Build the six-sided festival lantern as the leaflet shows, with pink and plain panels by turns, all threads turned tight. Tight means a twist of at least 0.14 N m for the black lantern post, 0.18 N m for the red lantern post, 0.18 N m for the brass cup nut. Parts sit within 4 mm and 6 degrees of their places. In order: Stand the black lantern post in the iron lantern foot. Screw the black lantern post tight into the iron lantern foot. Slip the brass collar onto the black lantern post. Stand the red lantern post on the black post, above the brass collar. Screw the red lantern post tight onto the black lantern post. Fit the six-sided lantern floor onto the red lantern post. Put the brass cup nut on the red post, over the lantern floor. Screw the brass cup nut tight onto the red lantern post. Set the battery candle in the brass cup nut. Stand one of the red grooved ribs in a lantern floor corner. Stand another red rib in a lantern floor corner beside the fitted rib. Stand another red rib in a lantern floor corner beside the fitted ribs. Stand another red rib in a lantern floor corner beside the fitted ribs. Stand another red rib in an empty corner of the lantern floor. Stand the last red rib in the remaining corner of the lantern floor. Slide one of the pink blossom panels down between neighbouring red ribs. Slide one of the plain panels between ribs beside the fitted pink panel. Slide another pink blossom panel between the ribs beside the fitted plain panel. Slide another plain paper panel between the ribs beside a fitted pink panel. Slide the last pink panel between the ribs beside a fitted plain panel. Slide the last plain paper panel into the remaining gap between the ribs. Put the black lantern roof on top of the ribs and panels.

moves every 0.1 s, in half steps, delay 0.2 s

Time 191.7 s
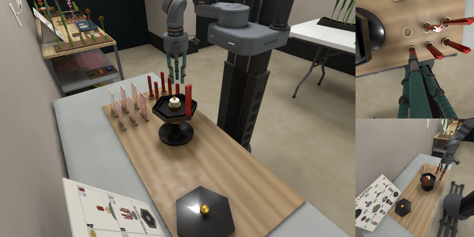C540 R492611455500600500411500546036e506488484

R502544502
R500538500
R500526500
R500514500
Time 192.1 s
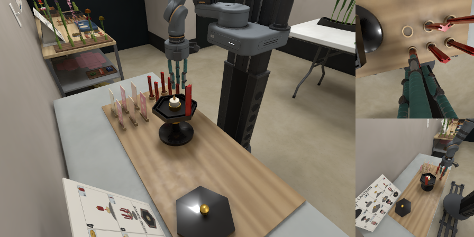C540 R493619455500600500411500546036e505493480

hold
hold
hold
R500500502500500500464
hold
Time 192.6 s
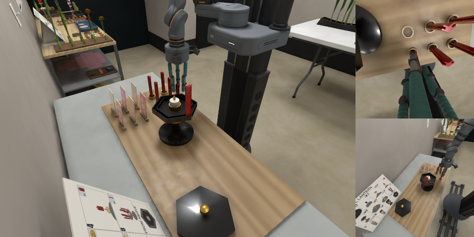C540 R493621454500600500411500546036e504495479

hold
hold
hold
hold
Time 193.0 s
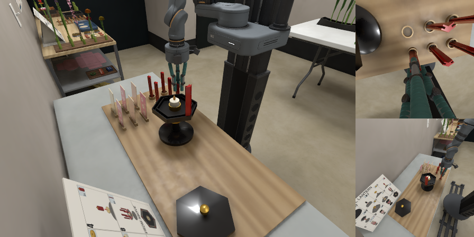C540 R493621455500600500411500546013e504494479

hold
hold
hold
hold
